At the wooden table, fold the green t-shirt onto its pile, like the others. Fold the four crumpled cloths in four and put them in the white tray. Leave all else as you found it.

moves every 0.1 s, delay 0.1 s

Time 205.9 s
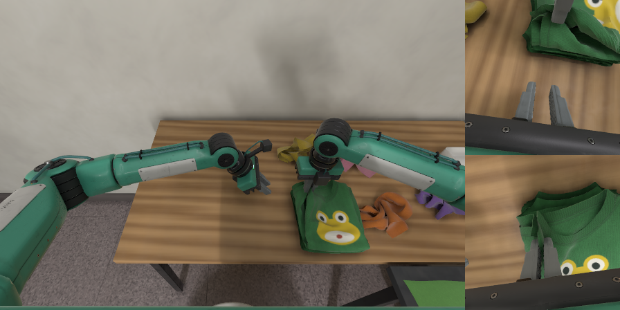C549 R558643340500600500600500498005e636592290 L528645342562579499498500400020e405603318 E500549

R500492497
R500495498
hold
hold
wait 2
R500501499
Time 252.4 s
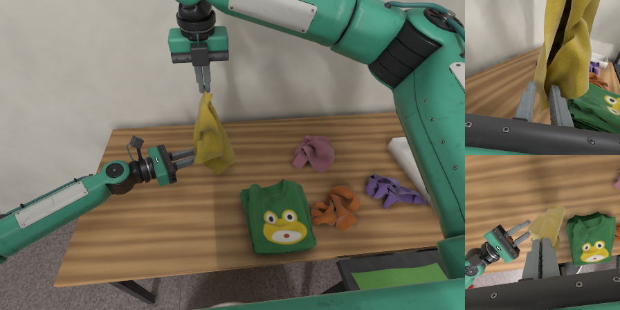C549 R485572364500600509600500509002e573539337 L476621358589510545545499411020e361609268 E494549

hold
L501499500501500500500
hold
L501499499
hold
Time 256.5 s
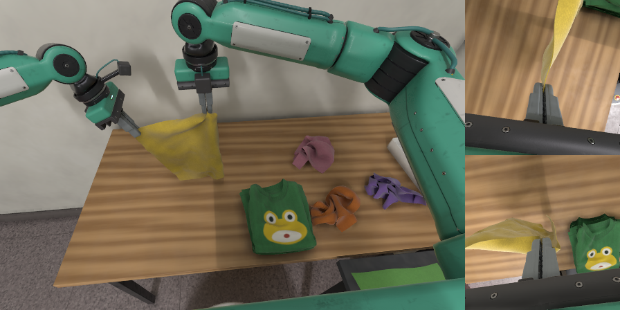C549 R485588364500600509600500509002e574547338 L437601359533594506515501401002e357546287 E494549

R498505499 L493482499501502513500
R498504498 L495482499501502513500
R498504498 L496484499501502514500
R499502499 L497487499501502514500
R500501499 L499491499501502513500
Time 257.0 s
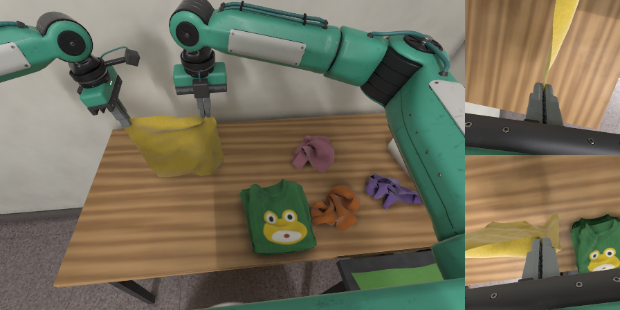C549 R483591364500600509600500509002e573548338 L433593359509599508511507401002e362538291 E494549

L500495499501502508500
hold
hold
hold
R501499499
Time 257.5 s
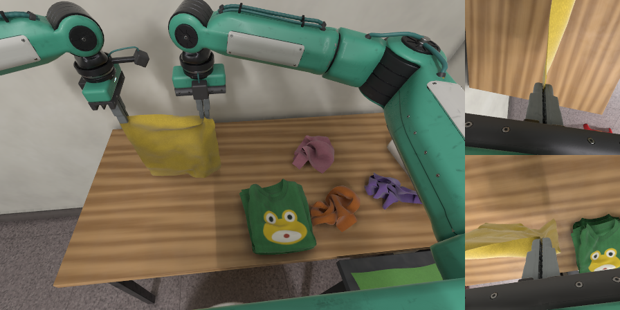C549 R483591364500600509600500509002e573548338 L433591359500600509508509401002e363536293 E494549

hold
hold
hold
hold
hold
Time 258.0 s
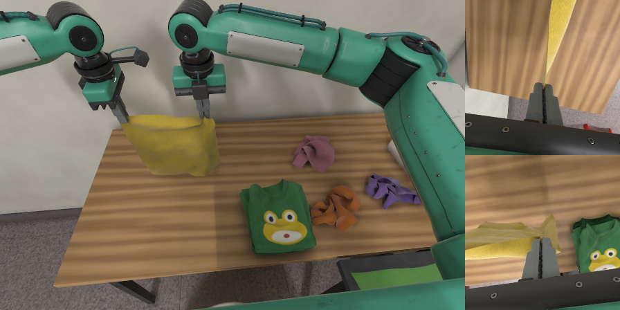C549 R483591364500600509600500509002e573548338 L433591359500600509508509401002e363536293 E494549

R501500503 L501500503501500501500
R500501508501500500500 L500501508
R500503516 L499503515501500500500e507500508
R499505522502500501500 L498504522502500500500e509500510
R499506526502501501500 L498506526
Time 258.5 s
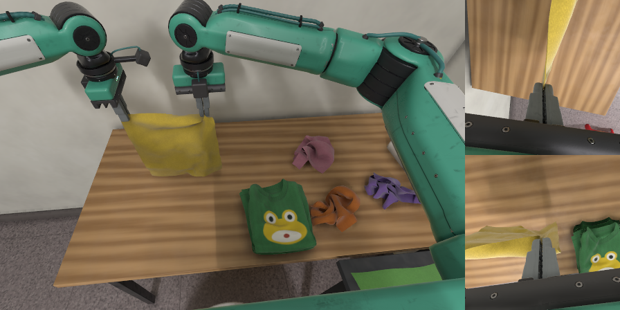C549 R482592369500600509600499509002e571549338 L432592364500600510508510401002e366536295 E494549

R499507527502501500500 L498507527502500501500
R499508526502500500500 L498507526
R499509524 L498507524502500500500
R500509518502500501500 L499509518502500500500
R500509511503500500500 L500509511503500501500
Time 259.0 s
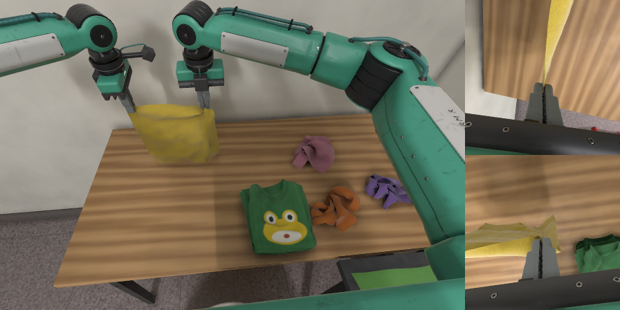C549 R481597383499599512600500508002e567552339 L431597378500599512508512401002e371539301 E494549

R501509502503500500500 L501509502503500501500
R501510495503500501500e504504500 L501510495503500500500
R502511489503500501500e506503500 L501512489504500500500
R503513485503500500500 L502513485504500500500e493504494
R503514483503500500500 L503513483503500500500
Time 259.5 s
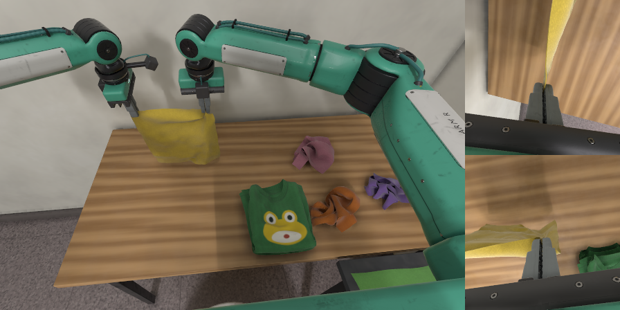C549 R481602382499598517600500508002e570553339 L431603377499598518508518402002e368542299 E494549

R503513482503500501500 L503512482503500501500
R503515481502500500500 L503515481
R503514481 L503514481501500500500
R503514480501500500500 L503514480
R503514478 L502515478501500500500
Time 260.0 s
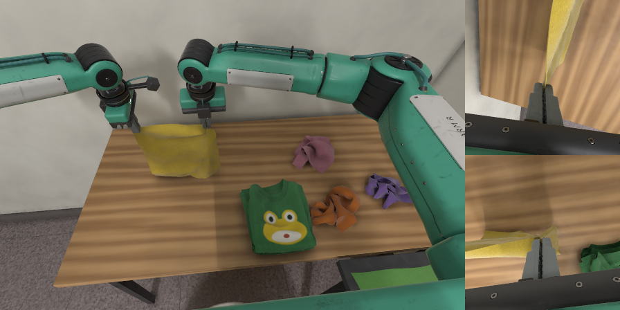C549 R482610373499598521600500509002e574557338 L432611368499598521508521403002e363545295 E494549

R503514477 L503515477
R504514477501500500500 L503514476501500500500e495504494
R504515476 L504514476
R503515476 L504514476501500500500
R503514477501501500500 L503515477
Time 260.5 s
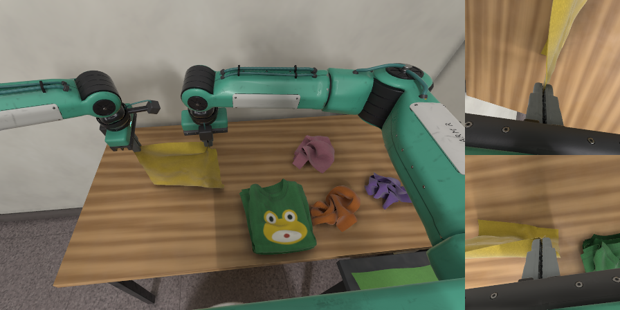C549 R483618361498597523600500509002e577562338 L433619357499597523509523403002e359547290 E494549

R503515477 L503515477
R503515477499500500500e502509499 L503515477499500500500
R503516476497500500500e502509499 L503515476498500500500
R503515476497500500500e501509499 L503516475497501500500
R504516475496500500500e501510499 L503516476496501500500
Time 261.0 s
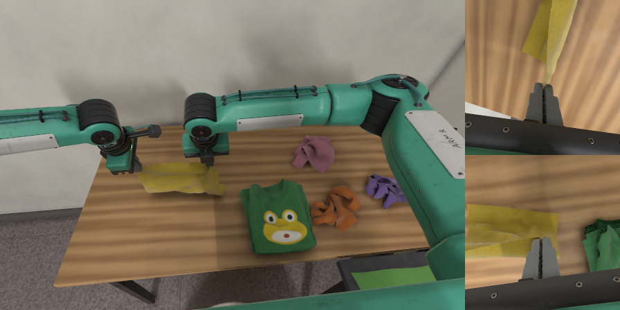C549 R484627349498598521600500508002e578567337 L434627345499598522509522403002e357551287 E494549

R504515477496500500500e501512498 L503515477496500500500
R503514479496500500500e500513498 L503514478496500500500
R503513482497500499500e499510499 L503512482496500500500
R502511485497500499500 L502511486496500500500
R502508489496500500500 L502508489497500500500
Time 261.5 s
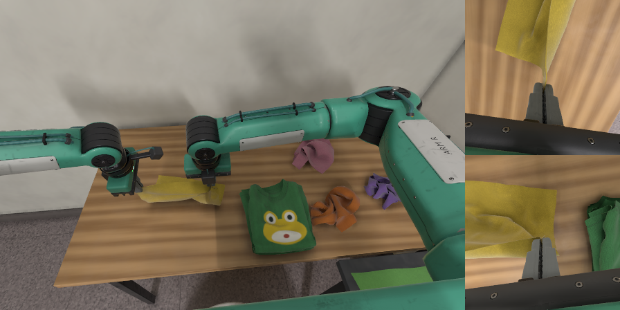C549 R485635339499599515600499508002e578572337 L435635335499599515508515401002e356554287 E494549

R502507492496500500500 L502506492497500500500
R502505495496500500500 L502505494497500500500
R501503496497500500500 L501503496496500500500
R501501498498500500500
hold
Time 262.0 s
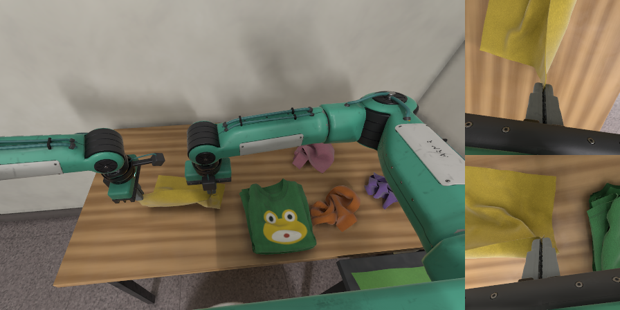C549 R485638336499600509600500508002e578574336 L435638332499600509508509401002e356555287 E494549

L501499499
hold
hold
R501500500499501500500 L501500501498501500500
R500500501498502500500 L500500503496501499500
R499501502498502500500 L500500505496502499500
